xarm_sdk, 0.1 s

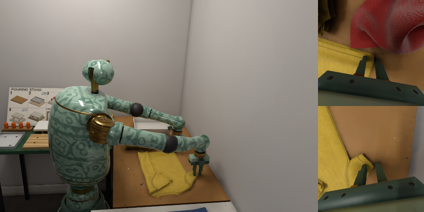R 632 -202 16, 1 0 -100, 99 -15 1, 25. L 606 77 14, -10 0 -99, 99 -8 -10, 25. Base. Camera -102 -1266 878, 37 86 -34, 93 -37 7
right.set_servo_cartesian([631.5, -202.1, 15.7, 179.6, 0.0, 81.6])
right.set_gripper_position(193)
left.set_servo_cartesian([606.2, 76.9, 14.4, -174.1, 0.8, 85.4])
left.set_gripper_position(192)
base.move(0.0, 0.0, 0.0)

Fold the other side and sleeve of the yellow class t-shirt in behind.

right.set_servo_cartesian([630.3, -201.8, 12.6, 179.6, 0.1, 81.6])
right.set_gripper_position(177)
left.set_servo_cartesian([605.3, 76.9, 12.7, -173.6, 0.8, 85.4])
left.set_gripper_position(172)
